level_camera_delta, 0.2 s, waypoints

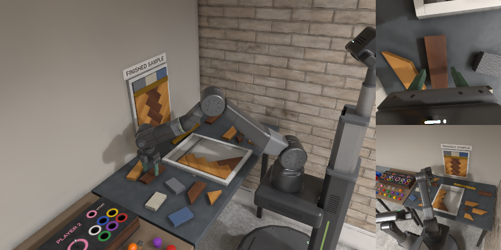R -230 908 1157, 1 100 0, 83 -1 -56, 64. Base. Camera 946, -2 49 87, 100 5 0

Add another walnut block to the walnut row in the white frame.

R500510501500500500500 B500500500
